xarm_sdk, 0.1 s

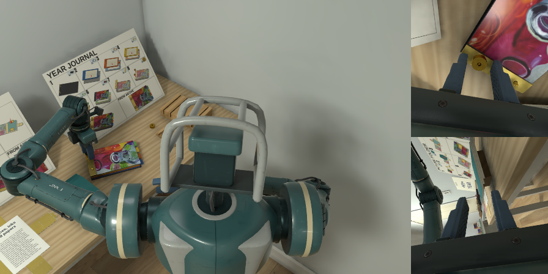R 294 166 64, 0 99 -17, 6 -17 -98, 34. L 467 426 40, -1 -1 -100, -76 -65 1, 34. Base. Camera -556 30 1071, 73 -1 -68, -1 -100 0
right.set_servo_cartesian([293.8, 166.0, 64.1, -99.8, -3.3, 0.9])
right.set_gripper_position(259)
left.set_servo_cartesian([467.4, 425.8, 39.7, 179.5, 0.0, -49.2])
left.set_gripper_position(262)
base.move(0.0, 0.0, 0.0)

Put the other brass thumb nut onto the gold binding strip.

right.set_servo_cartesian([293.7, 166.0, 64.2, -99.8, -3.3, 0.9])
left.set_servo_cartesian([467.5, 425.5, 40.2, 179.5, 0.0, -49.4])
left.set_gripper_position(285)
base.move(-0.2, -0.1, 0.0)
